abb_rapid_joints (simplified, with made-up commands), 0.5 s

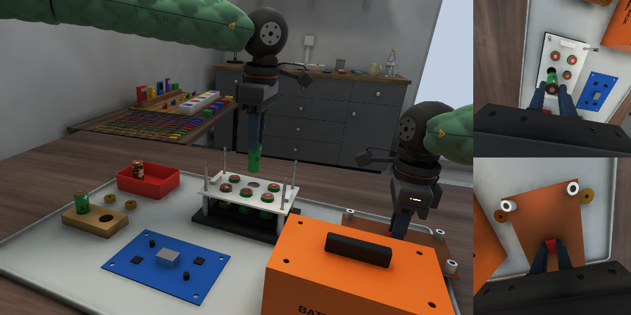R joints 100 49 -110 85 -83 78 -56, 886 -385 53, 0 0 -100, 100 1 0, 18. L joints 106 11 -106 70 -71 83 -33, 907 -92 182, -1 0 -100, -100 0 1, 25. Torso joints 516. Camera 333 -270 389, 86 33 -38, 37 -93 5
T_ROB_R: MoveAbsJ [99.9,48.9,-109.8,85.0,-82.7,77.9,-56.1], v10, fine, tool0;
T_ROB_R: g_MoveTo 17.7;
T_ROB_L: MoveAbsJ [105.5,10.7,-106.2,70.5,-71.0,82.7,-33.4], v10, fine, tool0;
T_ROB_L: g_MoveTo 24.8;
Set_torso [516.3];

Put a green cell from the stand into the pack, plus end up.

T_ROB_R: MoveAbsJ [100.0,48.9,-109.8,85.0,-82.7,77.9,-56.1], v10, fine, tool0;
T_ROB_R: g_MoveTo 10.6;
T_ROB_L: MoveAbsJ [104.0,10.4,-106.8,70.4,-72.2,81.1,-33.1], v60, fine, tool0;
T_ROB_L: g_MoveTo 15.9;
